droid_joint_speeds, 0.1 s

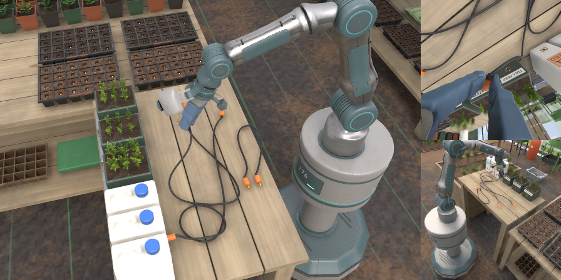R joints 18 12 99 -1 46 48, 587 -180 1041, 37 -13 -92, 85 45 28, 12. Torso joints 53. Base. Camera 966 598 1973, -34 -56 -76, -86 52 0

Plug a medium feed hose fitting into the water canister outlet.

[-0.39, 0.04, 0.03, -0.05, -0.10, -0.05, 1.00, 0.000, 0.000, 0.000, 0.00]
